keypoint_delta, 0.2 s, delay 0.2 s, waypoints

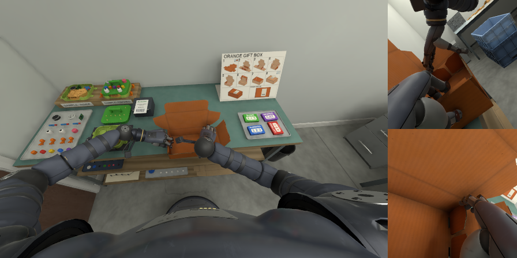R 48 606 325, 1 100 7, 23 -7 97, 96, tips 15 -34 108, 21 128 109, 4 128 110, -12 128 106, -30 122 87. L -135 622 313, 41 91 6, -91 41 -5, 4, tips 16 -38 124, 24 -58 125, 1 -57 125, -11 -44 58, -22 -42 51. Base. Head -6 56. Camera 669, 0 83 56, 100 0 0

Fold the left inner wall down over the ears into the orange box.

R500508504500496490500505491t500500499m501492505r500500500l500501499 L526496505453511492447523492t500486495i498509496m505509494r501501500l500500500 B500500500
